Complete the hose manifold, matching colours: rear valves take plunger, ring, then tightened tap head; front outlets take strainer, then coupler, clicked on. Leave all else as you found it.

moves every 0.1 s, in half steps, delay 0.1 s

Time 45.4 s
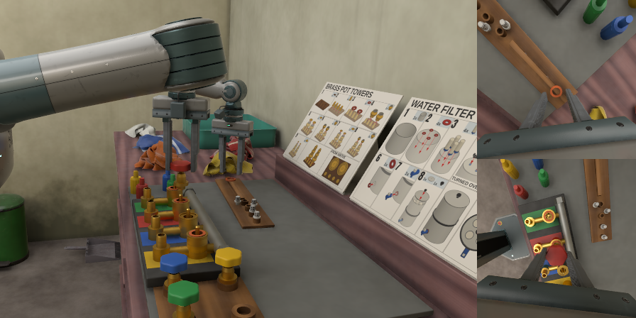C514 R469575506500600500600500490050e482504422 L498601595500600500407500536048e416522615

R498502498
R498498498
hold
hold
hold
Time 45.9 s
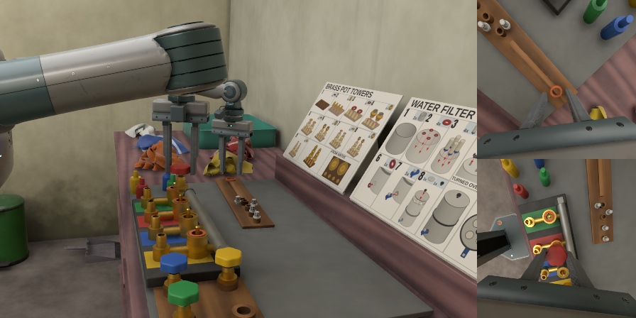C514 R469576506500600500600500491050e482504422 L499601595500600500407500536048e416522615

hold
R499498496 L497496495
R499498494
hold
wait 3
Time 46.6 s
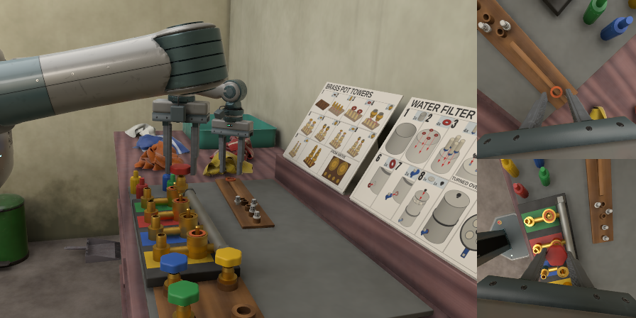C514 R469576505500600500600500491050e482504422 L498601595500600500407500536048e416522615

R498500498
R498504498 L498498498
R498516498
R498526498
R498532498
R497530497
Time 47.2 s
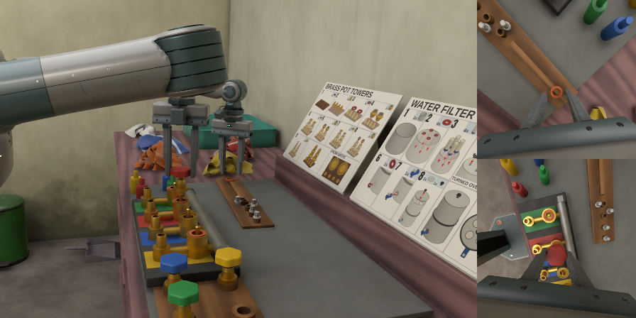C514 R469579505500600500600500491050e482506422 L498601595500600500407500536048e416522615

R496522499
R498514500
hold
hold
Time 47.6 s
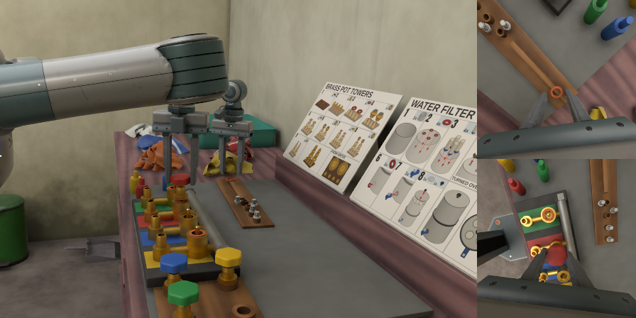C514 R469582505500600500600500491050e483508422 L498601595500600500407500536048e416522615

hold
hold
R498502498500522500500
R498502498500548500500e498492498
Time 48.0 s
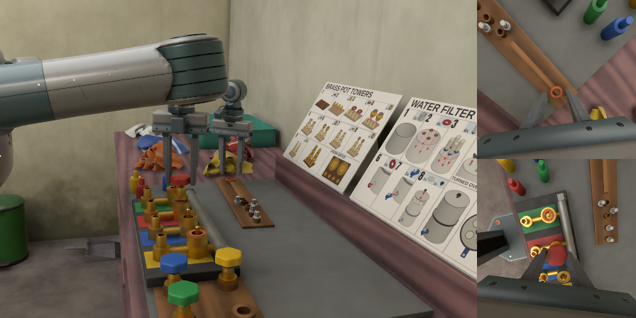C514 R469582505500600500599500489050e483508422 L498601595500600500407500536048e416522615

R498502498500584500500
R498502498500614500500
R498502498500632500500
R498502498500642500500e497484503
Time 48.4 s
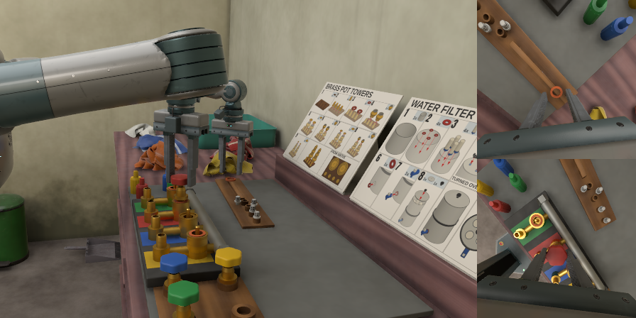C514 R469582506500600500580500440050e482506422 L498601595500600500407500536048e416522615

R498502498500646500500
R498502498502646500500e496480501
R498502498502646500500
R498502498502646502500e494476501
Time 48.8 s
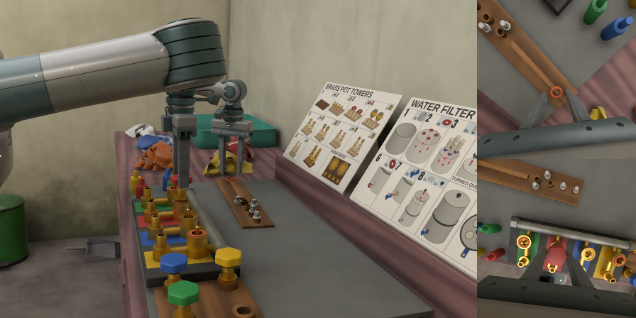C514 R469582506501600500514500401050e481502423 L498601595500600500407500536048e416522615

R498502498502648500500
R499502496502648500500
R499502496502648500500
R499502496502646500500e493478503
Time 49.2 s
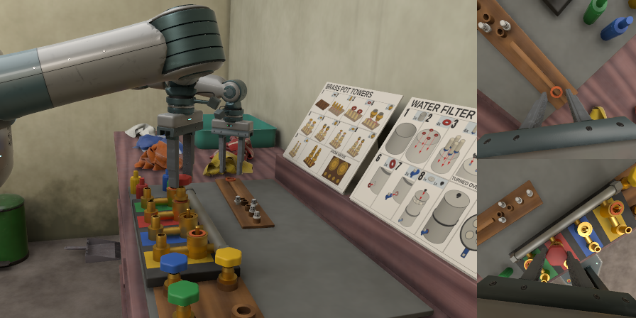C514 R469582506500600500438500421050e480498423 L498601595500600500407500536048e416522615

R499502496502646500500
R499502496500646500500
R499502496500648500500e490470508
R499502496500648500500
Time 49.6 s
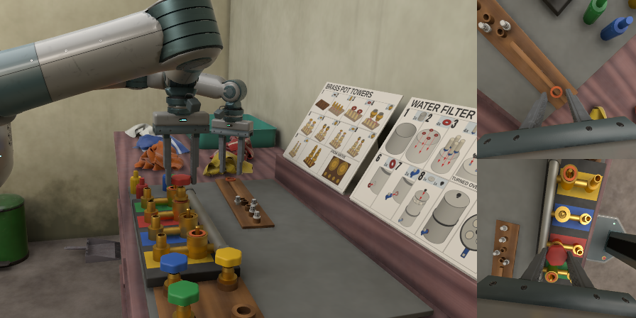C514 R469582506500600501401501489050e479493424 L498601595500600500407500536048e416522615

R499502496500648502500
R499502496500646502500e489470512
R497502495500646502500
R497502495502646502500
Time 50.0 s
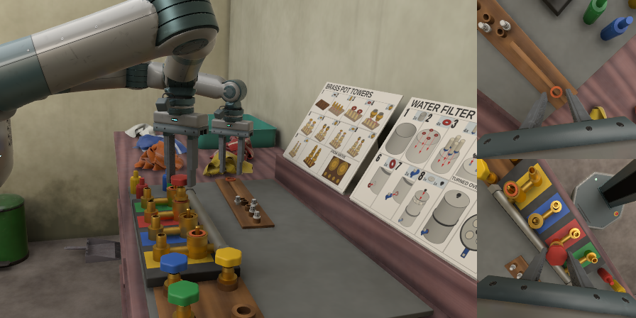C514 R469583506501600500423501564050e476487426 L498601595500600500407500536048e416522615

R497502495502648502500e485468513
R497502495502646502500
R497502495502648502500
R497502497502646500500 L498496498
